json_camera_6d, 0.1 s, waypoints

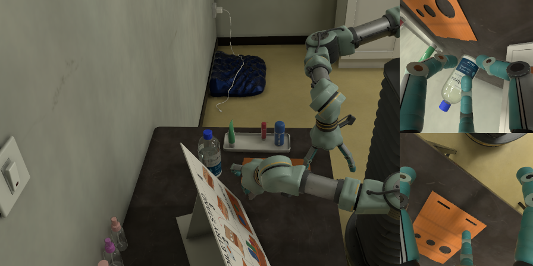R 378 82 1380, 17 70 70, -1 71 -71, 142, tips 0 -82 147, 71 41 147, -71 41 147. L 131 129 1320, -23 13 97, 0 99 -13, 31, tips 0 24 147, 20 -11 146, -20 -11 146. Base. Camera 978, -8 -79 -60
{"right": {"position": [0.378, 0.082, 1.380], "rotation": [0.986, -0.112, -0.123, -0.008, 0.707, -0.707], "gripper": 0.142, "thumb": [0.000, -0.082, 0.147], "index": [0.071, 0.041, 0.147], "middle": [-0.071, 0.041, 0.147]}, "left": {"position": [0.131, 0.129, 1.320], "rotation": [0.974, 0.033, 0.224, -0.003, 0.991, -0.132], "gripper": 0.031, "thumb": [0.000, 0.024, 0.147], "index": [0.020, -0.011, 0.146], "middle": [-0.020, -0.011, 0.146]}, "base": [0.000, 0.000, 0.000]}

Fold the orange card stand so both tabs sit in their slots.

{"right": {"position": [0.378, 0.081, 1.380], "rotation": [0.986, -0.112, -0.123, -0.008, 0.707, -0.707], "gripper": 0.142, "thumb": [0.000, -0.082, 0.147], "index": [0.071, 0.041, 0.147], "middle": [-0.071, 0.041, 0.147]}, "left": {"position": [0.123, 0.135, 1.335], "rotation": [0.950, -0.168, 0.262, 0.181, 0.983, -0.029], "gripper": 0.031, "thumb": [0.000, 0.024, 0.147], "index": [0.020, -0.012, 0.146], "middle": [-0.021, -0.012, 0.146]}, "base": [0.000, 0.000, 0.000]}
